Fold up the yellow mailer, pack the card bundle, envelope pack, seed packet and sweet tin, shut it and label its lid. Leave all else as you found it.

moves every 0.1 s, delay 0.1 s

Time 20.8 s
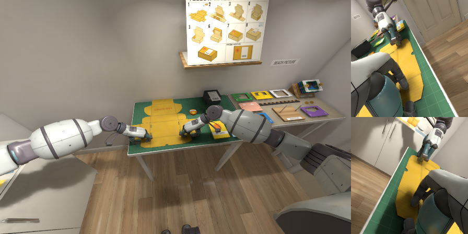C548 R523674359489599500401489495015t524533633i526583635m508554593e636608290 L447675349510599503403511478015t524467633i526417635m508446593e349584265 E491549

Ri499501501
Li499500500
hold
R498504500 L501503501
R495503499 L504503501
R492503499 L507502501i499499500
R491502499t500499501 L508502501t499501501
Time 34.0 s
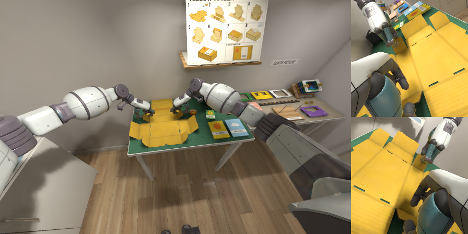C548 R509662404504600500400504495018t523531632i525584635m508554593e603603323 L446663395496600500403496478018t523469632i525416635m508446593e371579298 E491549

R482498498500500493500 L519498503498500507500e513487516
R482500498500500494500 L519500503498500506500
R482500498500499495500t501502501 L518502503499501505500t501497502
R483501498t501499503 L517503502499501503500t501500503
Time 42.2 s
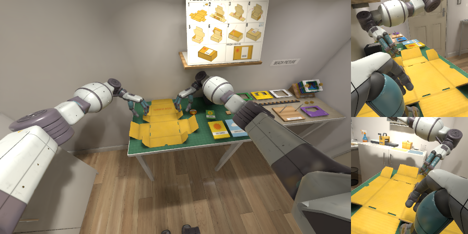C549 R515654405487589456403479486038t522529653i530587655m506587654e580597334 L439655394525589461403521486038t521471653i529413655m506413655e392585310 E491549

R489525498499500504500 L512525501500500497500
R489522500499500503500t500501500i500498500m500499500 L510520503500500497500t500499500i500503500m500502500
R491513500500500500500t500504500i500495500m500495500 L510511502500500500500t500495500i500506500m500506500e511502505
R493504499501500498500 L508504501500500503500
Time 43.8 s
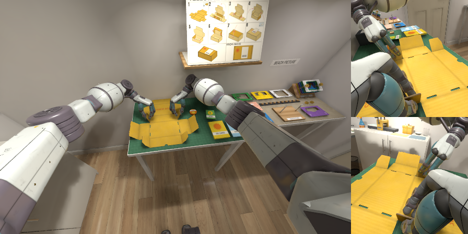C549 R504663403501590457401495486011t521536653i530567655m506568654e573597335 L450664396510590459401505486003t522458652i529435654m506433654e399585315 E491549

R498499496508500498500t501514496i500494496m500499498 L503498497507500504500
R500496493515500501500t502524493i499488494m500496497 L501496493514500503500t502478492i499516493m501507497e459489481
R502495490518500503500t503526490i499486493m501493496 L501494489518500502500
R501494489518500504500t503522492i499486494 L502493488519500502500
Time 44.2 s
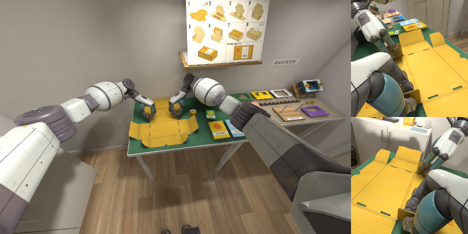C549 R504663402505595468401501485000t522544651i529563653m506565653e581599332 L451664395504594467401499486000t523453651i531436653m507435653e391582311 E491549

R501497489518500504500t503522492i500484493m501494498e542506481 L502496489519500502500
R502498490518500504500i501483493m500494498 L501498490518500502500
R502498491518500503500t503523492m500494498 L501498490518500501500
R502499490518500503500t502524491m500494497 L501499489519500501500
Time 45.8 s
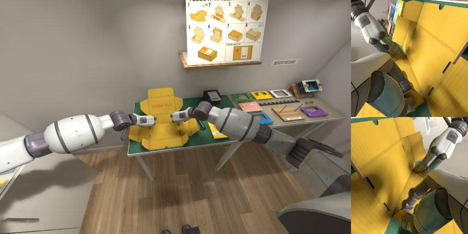C548 R505661389490574567401499486000t524542653i536559652m506561651e628611296 L454663382491574567401500486000t522454652i530437653m507436653e354587271 E491549

R502515495518499502500 L500511495519499503500e505542464
R502516497518500502500 L500512496519499503500e509545463
R501516498519500502500i499485493m501495498 L499513496519499503500e513547460
R501515497518500502500 L498513496517500503500t504477491m500505498e517547460
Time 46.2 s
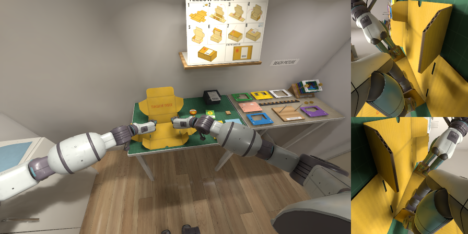C548 R505663387487553584401499485000t520544652i529561653m505562652e629621283 L454664380489553584401501486000t522454652i530437653m507436653e355604257 E491549

R502512499511501501500 L498510498511500502500e513532473
R501509501504501500500 Le507515488
Rt506524491i501483492m500494497
hold
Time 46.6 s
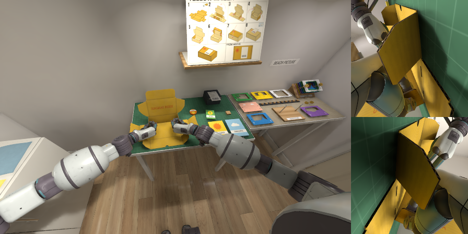C548 R505664385486538592401499485000t519544652i528562653m506563653e627630272 L454665378488538592401500487000t522454652i530436653m506436653e359616246 E491549

R501506503t505518494i501487494m500496497 L498504503499499500500t503483494i499512495m500504498
R501504505494500499500t502506498i500496498m501499499 L498502504494500499500t501494498i500504498m500501499
R502501507488498498500t499500500i499500500m501500500 L497500507489501499500t500501500i500499500m500499500
R503499510486498497500t500499500i499501500m500501501 L496498509486502499500
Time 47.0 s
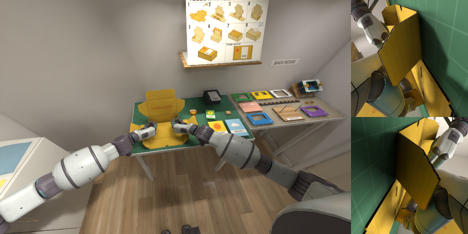C548 R505664385486540591401499485000t519544652i529562653m506563652e627628274 L454666378489540591401501487000t522454652i530436653m506436653e358614248 E491549

R503499509486497498500m500501500 L495498507485502498500i500499500m500499500
R502499506487496499500t501500500i500501500m500502500 L495498505486503498500t501500500i500499500m500499500
R504496505488496499500t501498500i500503500m500503500e508465530 L495496504488504498500t501502500i500497500m500497500
R503497504489495499500t502494500i500513501m500510501e505470525 L496497503489505497500t501507500i500490500m500491501
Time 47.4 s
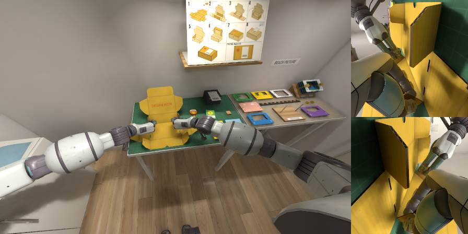C549 R506664387484556581402499481002t518541652i528563653m506564652e632613288 L453665380492556582400501490002t521456652i530434654m506434653e352595261 E491549

R502497505490495500500t503490500i501516500m500514501e503472524 L497498503490505497500t500513500i500486500m500486501
R503497506490496500500t503486500i501516501m500515501 L497498504490504498500t499517500i500485501m500485501
R503497505490496499500t501488500i501513500m500514501 L497498504490504498500t499513501i500487501m500486501
R503497505491496500500i501509501m500510501 L497497504491504498500t500506501
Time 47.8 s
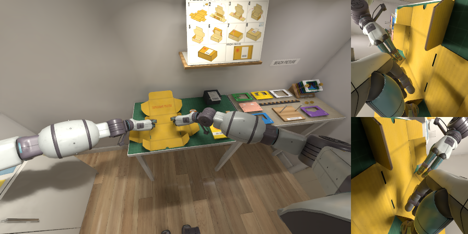C549 R507663389479567571403496476027t521531653i528579654m506578654e634602298 L452664381500567574400504496028t522469652i530421654m506421654e351576273 E491549

R503498504491495500500t500498501 L495499504491505497500i499495500
R503498505491495501500t500501500 L495499504491505497500t500498500
R504497506490495501500t500503500 L494498506490505497500t500497500
R504499506488495501500t500503500 L494499506488505497500
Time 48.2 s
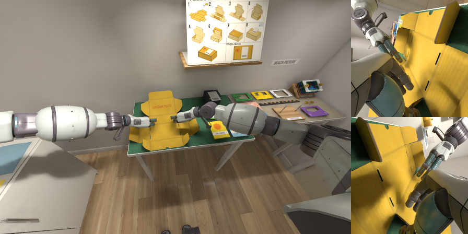C549 R509662391474576559405492469042t522525653i529588655m506588654e633595304 L450663382509576564400509503042t522474653i530412654m506412655e358549291 E491549

R505498508486494502500 L492497508487506495500e538449540
R507499509485492503500 L490497508486508493500e533469531
R507497509486491504500 L490498506487509493500e522488520
R506494508489493504500 L490497504489508494500e513497511
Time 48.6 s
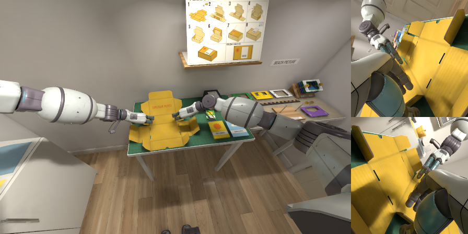C549 R510662393467584543409483463040t522527653i529588655m506588654e629597307 L447662384520584551402518509040t522472653i529412654m506412655e368536301 E491549

R507491505491495503500 L490493502492506495500e505500504
R511485503494496503500 L489486500495505496500e497499497
R513482497498498503500i500499500 L490481494499502497500i500499500e483500484
R515479489504501503500t500504499i500496499m500499499 L491479485504499498500t500496499i500502500m500502499e466503467
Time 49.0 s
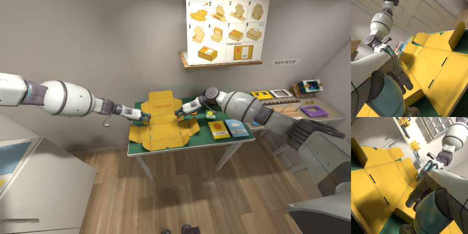C549 R514657394459587528413473458040t522527653i529588655m506588654e626597309 L444658385531587539405527516040t522472653i529412654m506412655e370535303 E491549

R514480480509504504500t500501500i500499500m500499500e534489473 L493479477510496498500t500499500i501500500m500501500e453512451
R512484473513507505500 L495484471514493499500t500498500e449525439
R510487471515509505500 L498486470517491499500t500494500i500503500m500502500e452533434
R509491470516510505500 L500489469517490499500t501489498i499506499m500504499e460538434
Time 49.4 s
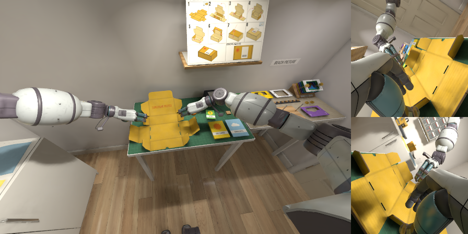C549 R519649388456581540413473459037t522529653i529586655m506587654e638593300 L440650377530581550405527514038t522471653i530412654m506413654e353540285 E491549

R507498473513509504500 L501496472514491499500t500502500i500501500m500499500
R504500480509506503500 L502499481510493500500
R501504484506505502500 L504504485507495500500i500497501
R500506486505505501500 L505506487506496500500
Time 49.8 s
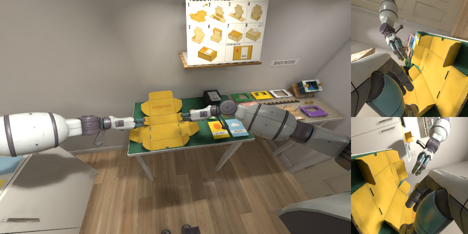C548 R522646379459569559409476466038t522528653i529586655m506587654e650590287 L440647367522569568403524507034t522468653i530414654m506413654e340554263 E491549

R499505486505504501500 L505505486505495500500
R499504486505504501500 L504504486505495500500
R499504488504504501500 L503503489504496500500
R499504491503503500500 L503503492504497500500
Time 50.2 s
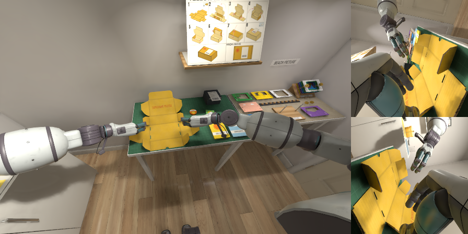C549 R522649372463564568407477471038t522528653i529586655m506587654e653588281 L442649360516564575403523501038t522471653i530413655m506412654e338569248 E491549

R499504492503502500500 L502504493503498500500
R500505493502503500500e503495499 L503505493503498500500
R501504493502503500500e503498497 L504503493503497500500
R499503492503503500500e502500496 L503503492503497501500
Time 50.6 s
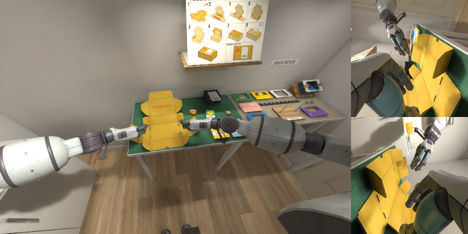C549 R522650369466561571406478474038t522528653i529586655m506587654e654586280 L443650358514561578403523499038t522471653i530413655m506412654e338575243 E491549

R496502490503502501500e501508492 L502502492503497501500
R494501490503501502500e499520484 L503503493503497500500
R497505490502502501500e497530475 L503505492502498500500
R502503493503504500500e497532470 L502502493503497500500
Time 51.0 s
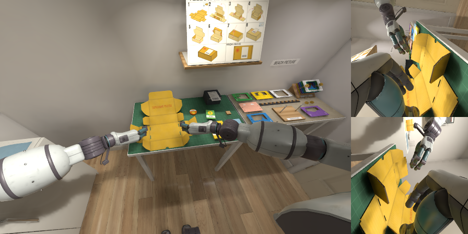C549 R521651365467558574406477476038t522528653i529586655m506587654e655589277 L444652354510559580403522496038t522471653i530413655m506412654e339584235 E491549

R502505490504505500500 L504504491504496501500
R501507487504505500500 L505508487504496501500
R500504487505505500500 L504504487505495501500e510527473
R500506487505505500500e489532463 L504506487505495501500e512527472
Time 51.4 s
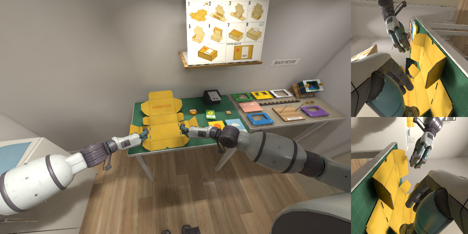C549 R521652361471555579405478480038t522528653i529586655m506587654e653603263 L445653350506555583403521493038t522471653i530413655m506412654e341593226 E491549

R499507487504505501500e488530463 L505506488505495501500e514529472
R500506488504505501500e488527466 L504506489504495501500e513525474
Re492517478 L503503493
R500501497
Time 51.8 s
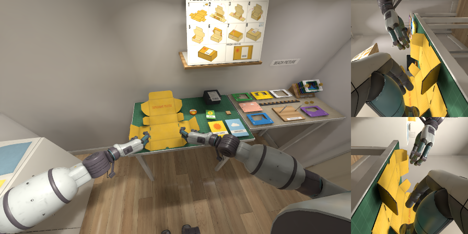C549 R521655356476550583404478485038t522528653i529586655m506587654e649615249 L447656346499550587403521487038t522471653i530413655m506412654e346604216 E491549

L500500501
hold
hold
hold
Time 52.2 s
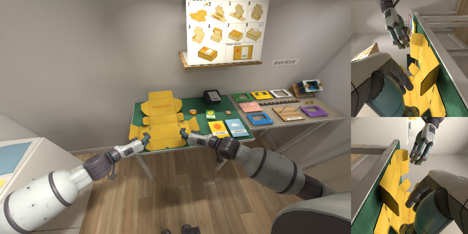C549 R521655355477549584403479486038t522528653i529586655m506587654e648617246 L447656345498549587403521486038t522471653i530413655m506412654e347605214 E491549

L500499500
R499499500
hold
hold
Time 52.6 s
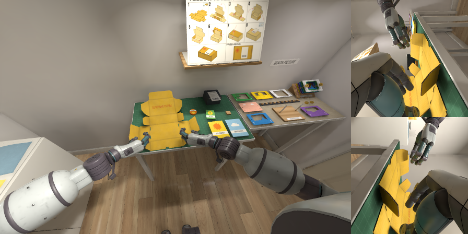C549 R521655355477549584403479486038t522528653i529586655m506587654e648617246 L447655345498549587403521486038t522471653i530413655m506412654e347605215 E491549

hold
R497509495500500501500 L505509496500499498500
R494519491500499503500 L511519492501498497500
R493524488499499504500 L514524489501498497500
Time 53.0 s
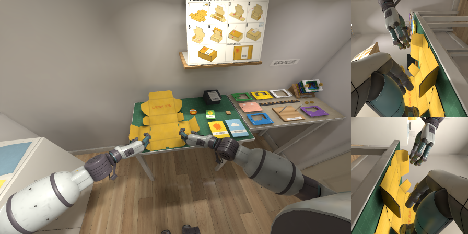C549 R520657354476549584404478485038t522528653i529586655m506587654e647618246 L448658344498549587404522486038t522471653i530413655m506412654e348607214 E491549

R493520490500499503500t500501500i500498500m500498500 L514521490501499497500t500498500i500502500m500501500
R493513493500499500500t500504500i500494500m500495500 L511513495500499499500t500495500i500505500m500505500
R495504497500500497500 L508505499500499502500i500505500
R496500500500500496500t500504500i500494500m500495500 L505499502500500504500t500496500i500506500m500505500
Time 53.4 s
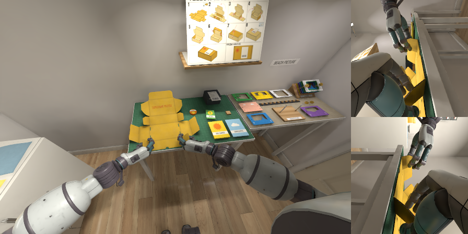C549 R517664351474548584404475484032t522531653i529583655m506584654e645620244 L453665341498548588404525484032t522468653i530416655m506415654e356618207 E491549

R495501499500500496500t500504500i500494500m500495500 L506500500499500504500t500497500i500506500m500505500
R495499500501500496500i501494500m500495500 L505498501499500504500t500497500i500506500m500505500
R496500499501500496500t499504500i501494500m500495500 L505499500499500504500t500497500i500506500m500505500
R496499499501500496500t499504500i500494500m500495500 L505499501499500504500t499496500i500506500m499505500
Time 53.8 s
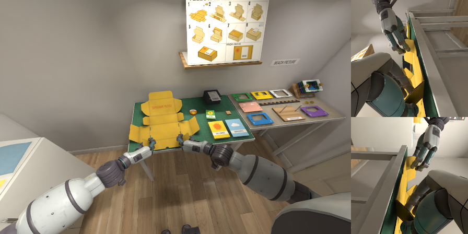C549 R516664351477549584403481484022t522535653i530575655m506578654e643624243 L456665341495549587403519484022t522464653i530423655m506421654e355617211 E491549

R496500499501500495500t500504500i500494500m500495500 L505500501499500505500i500506500m499505500
R496500500501500494500t500504500i500494500m500495500 L505500501499500506500t500496500i500506500m500505500
R496500500500500494500t500504500i500494500m500495500 L504500500498501506500t500496500i500506500m500505500
R495500499500500494500t500499500i500495499m500495500 L504500500498501506500t500501500i500506500m500505500
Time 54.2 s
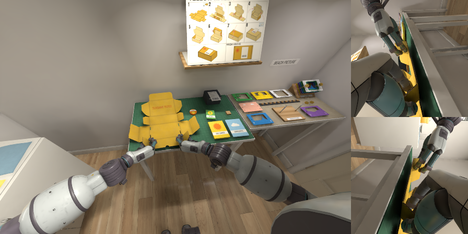C549 R514664350481550585402490484009t521539653i530568655m506571655e639627243 L458665342491550586402510484010t521460653i530432655m506428655e353615218 E491549

R495500499501500494500t500499500m499495500 L504500501499500506500t500501500m500505500
R496500499501500494500t500502500m499500500 L505501501499500505500i500502499m500505500
R496499500499500495500t501513497i499492497m500498498 L504499501498500505500t501492498i500505498m500501499
R496497503493500496500t502522493i499487495m501496497 L503497503492500502500t502481495i500512495m500503497
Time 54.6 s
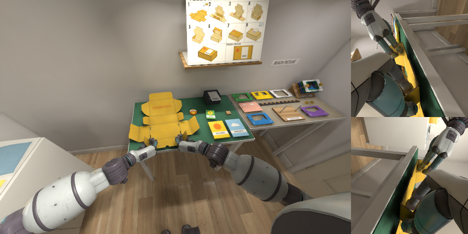C549 R512664350485550585401498484005t521541653i530564654m506567654e637630244 L459665342487550585401501484006t521461653i530436654m506434654e353614224 E491549

R497494507486500496500t501513496i499492497m501497498 L501494507485500499500t502478493i499514494m501504497
R499493509482500497500t502510497i500491496 L498493510481500497500t502481494i499515494
R499494510481500497500t502512496i500488495m500498499 L497495510480500497500t503481493i499518492m500504498
R500495510481499497500t503515495i499486494m500497499 L497496509481501497500t503479492i500519491m500505498
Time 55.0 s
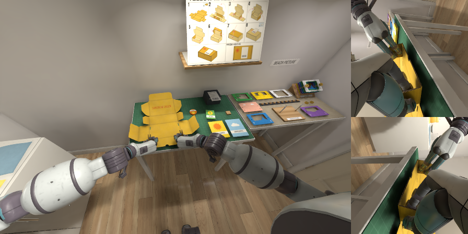C549 R511663352488566574401499484000t521545652i530563654m506565652e637627254 L459663344488566574401500483000t521454652i529436655m506436652e350606235 E491549

R499494509481499497500t503518494i499484493 L497495509481501497500t503478491i499520490
R499494510481500497500t503520492i499482492m500496498 L497495510480500497500
R499496511480500497500t503523491i499480491m500496498 L498496511480500497500t505478492
R499497511480500496500i496481491m500495498 L497497511480500497500
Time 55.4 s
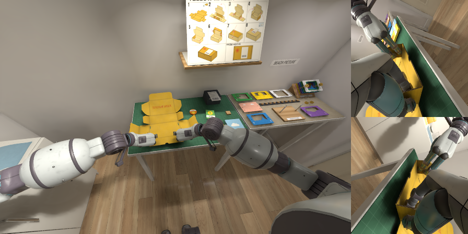C549 R511661355491583554401499484000t524546652i534562654m506565652e635623270 L459662347491584554401500484000t521454652i529436654m506436652e347595250 E491549

R500498511480500496500i495483492 L496498511480500497500
R499498511481500497500i498480490 L497499511480500497500
R499498512481500497500 L497500512480500497500
R499499512480500496500 L497500512480500497500
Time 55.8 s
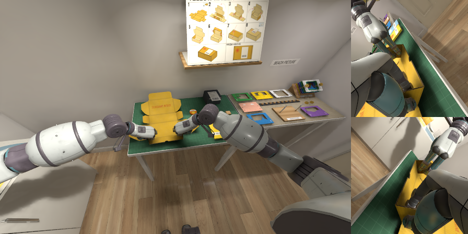C549 R510661358495596527401499484000t521546652i530563654m506564652e627621286 L458661350496596526401500484000t522453652i530436654m506436652e350587264 E491549

R498500512480500496500 L497501512481500497500
R498501512481500496500 L497502512481500498500
R499501511481500497500 L497503512480500498500e516501526
R499502511481500497500 L498503512480500497500e517502525
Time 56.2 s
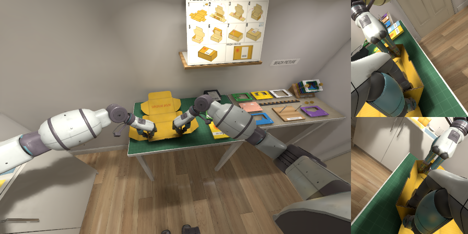C549 R510661362499600499401499484000t521546652i529563654m506564653e618620297 L458661354500600500401500484000t522453652i530436654m506436652e355587274 E491549

R499503511481500496500 L498505511481500497500
R499504511481500496500 L497505511481500498500
R499504511481500496500 L497505511481500498500
R499505510482500496500 L498506510481500498500t503479492i499522490m500505497
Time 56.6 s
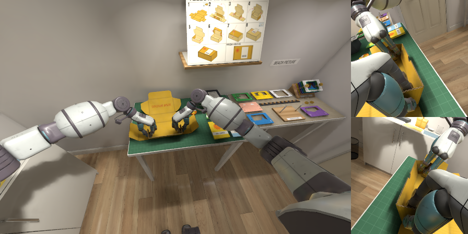C549 R509662365503597475401499484000t521546652i529564654m506564653e609620304 L457663357504597476401500484000t522453652i530436654m506436652e361589281 E491549

R499506509482499496500 L498507509481500498500
R499506509482499497500 L498508509481500498500
R499506508483500497500t503521492m500495497 L498507509483500498500e525507522
R499504505489500497500 L499505505489500499500e516503514
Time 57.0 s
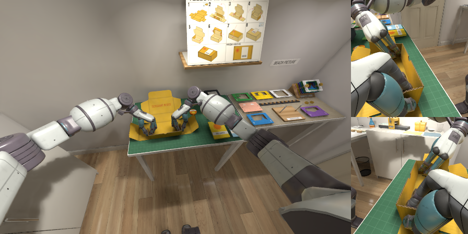C549 R509664368507585448401499484000t521546652i529563654m506564652e595619314 L457665360509585448401500484000t521454652i528436655m506436652e374593292 E491549

hold
hold
hold
R501500499501500500500t503520493 L500501499501500500500t503481493m501504498
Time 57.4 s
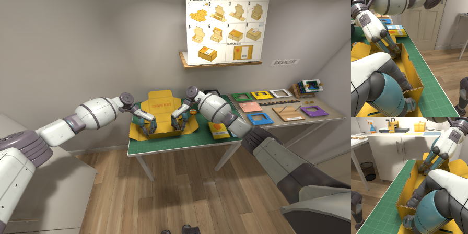C549 R509664368509583445401500484000t521546652i529563654m505564652e593618315 L457665360509583446401500484000t521454652i528436655m505436652e375593294 E491549

R502498498506501501500t501510497i500490496m501498499 L499499498506499501500t502490497i501510496m500502499
R503496496511502502500t500499500i500501500m500501500 L499497495511498502500t500500499i500499500m499500500
R503494493514502503500 L499494492514498502500t500501500m500499500
R503494492515502503500 L499495491515498502500i499500500m500499500
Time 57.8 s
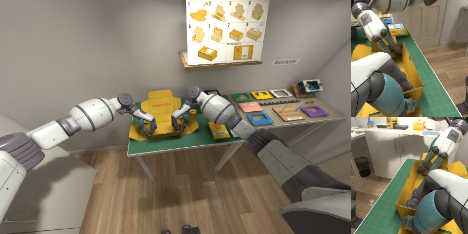C549 R510664367506589454401500486000t521544652i530565655m506565652e597619312 L456664359508589455402500482000t522455652i529434655m505436652e371592290 E491549

R504495493515504504500t500500499i500500499m500501500 L499495492515496501500t499500500i500500499m500498500
R505497494514506505500t500499499i500501499m500502500 L498496493515494500500t499500500i500499500m500498500e474491474
R506497493514507505500t500495500i500506500m500507501e531501475 L497496492515493500500t500505499i500495499m500494500
R505496493514507505500t500490501i500515500m500512501e530500475 L497496491515493500500t500510500i500488499m500489501
